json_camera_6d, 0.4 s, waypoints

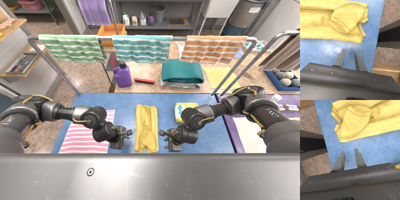R 94 254 662, -31 50 81, 0 -85 53, 30. L -134 242 667, 32 49 81, -11 87 -48, 30. Base. Head 0 58. Camera 1627, 0 -53 -85
{"right": {"position": [0.094, 0.254, 0.662], "rotation": [-0.951, -0.167, -0.260, 0.005, -0.850, 0.527], "gripper": 0.030}, "left": {"position": [-0.134, 0.242, 0.667], "rotation": [0.941, -0.064, -0.332, -0.112, 0.869, -0.482], "gripper": 0.030}, "base": [0.000, 0.000, 0.000], "head": [-0.001, 1.013]}

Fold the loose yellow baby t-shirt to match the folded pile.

{"right": {"position": [0.094, 0.254, 0.662], "rotation": [-0.952, -0.158, -0.261, -0.003, -0.852, 0.524], "gripper": 0.030}, "left": {"position": [-0.134, 0.252, 0.662], "rotation": [0.953, -0.156, -0.261, -0.006, 0.849, -0.529], "gripper": 0.030}, "base": [0.000, 0.000, 0.000], "head": [0.000, 1.013]}
